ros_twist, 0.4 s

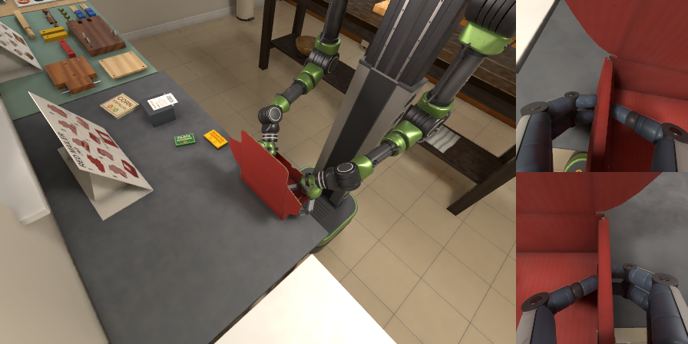R 506 -117 19, 65 -3 -76, 6 -99 9, 4, tips 0 -11 128, 12 11 131, -12 9 129. L 508 116 35, 66 -2 -75, 6 -99 8, 15, tips 0 18 128, 12 -13 129, -12 -15 129. Base. Camera 943 341 864, -44 -41 -80, -76 65 8

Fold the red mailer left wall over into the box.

right_twist: {linear: {x: 0.000, y: 0.000, z: 0.000}, angular: {x: 0.00, y: 0.00, z: 0.00}}
right_gripper: {position: 0.000}
right_thumb: {thumb_x: 0.000, thumb_y: 0.000, thumb_z: 0.000}
right_index: {index_x: 0.000, index_y: 0.000, index_z: 0.000}
right_middle: {middle_x: 0.000, middle_y: 0.000, middle_z: 0.000}
left_twist: {linear: {x: -0.002, y: 0.001, z: -0.029}, angular: {x: 0.25, y: 0.00, z: -0.20}}
left_gripper: {position: 0.000}
left_thumb: {thumb_x: 0.000, thumb_y: 0.000, thumb_z: 0.000}
left_index: {index_x: 0.000, index_y: 0.000, index_z: 0.000}
left_middle: {middle_x: 0.000, middle_y: 0.000, middle_z: 0.000}
cmd_vel: {linear: {x: 0.000, y: 0.000}, angular: {z: 0.000}}
